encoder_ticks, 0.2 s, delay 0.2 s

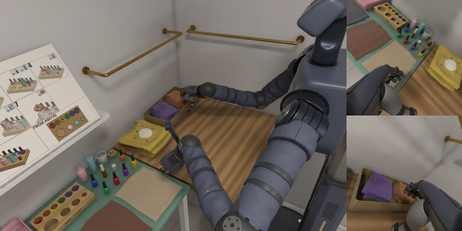R joints 33 13 -39 100 -23 -93 62, 617 -167 151, 31 -18 -93, 79 -49 36, 80, tips 15 0 125, 21 94 125, 4 94 125, -12 95 122, -28 96 107. L joints 27 71 -42 127 51 -59 126, 478 233 158, 24 -74 -63, -57 -63 53, 80, tips 15 1 125, 21 -94 125, 4 -95 125, -12 -95 121, -28 -96 107. Torso joints 738. Base. Camera 90 825 858, 44 -69 -58, -87 -48 -8
2418,2201,1608,3191,1788,986,2753,80,15,0,125,21,94,125,4,94,125,-12,95,122,-28,96,107,2355,2852,1570,3491,2629,1377,3478,80,15,1,125,21,-94,125,4,-95,125,-12,-95,121,-28,-96,107,738,0,0,2048

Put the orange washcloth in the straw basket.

2350,2207,1553,3301,1704,922,2802,79,15,0,125,21,94,126,4,94,125,-12,94,122,-27,96,107,2351,2861,1572,3501,2630,1379,3484,80,15,0,124,21,-95,125,4,-95,125,-12,-95,121,-27,-96,107,738,0,0,2048
